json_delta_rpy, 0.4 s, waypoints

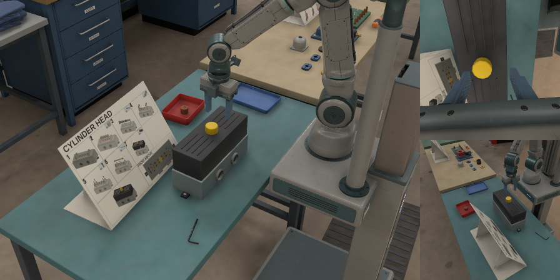R 392 184 244, 0 0 -100, -100 1 0, 62. Camera -289 1296 1144, 43 -66 -61, -84 -54 0

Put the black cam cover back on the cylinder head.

{"arm": {"position": {"x": -25.2, "y": -13.7, "z": 47.3}, "rotation": {"roll": 0.0, "pitch": 0.2, "yaw": 0.0}}}
